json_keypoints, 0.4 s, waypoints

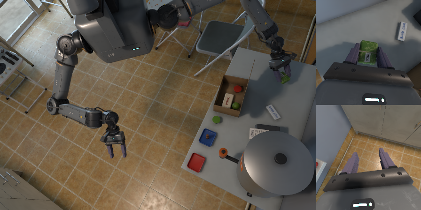R 536 -153 158, 74 -9 -67, -12 -99 0, 60. L 246 802 78, 59 21 -78, 34 -94 0, 51. Base. Camera 845 258 1217, -46 -14 -88, 12 97 -22
{"right": {"points": [447.0, -142.3, 237.9, 540.3, -113.2, 157.5, 530.8, -193.0, 157.7]}, "left": {"points": [174.5, 776.0, 170.7, 257.8, 768.3, 77.6, 233.8, 834.7, 77.5]}, "base": [0.0, 0.0, 0.000]}

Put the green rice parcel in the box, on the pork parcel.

{"right": {"points": [446.9, -141.9, 237.8, 540.1, -112.8, 157.3, 530.6, -192.6, 157.6]}, "left": {"points": [75.5, 679.2, 201.0, 148.4, 663.3, 101.2, 131.6, 728.4, 101.2]}}
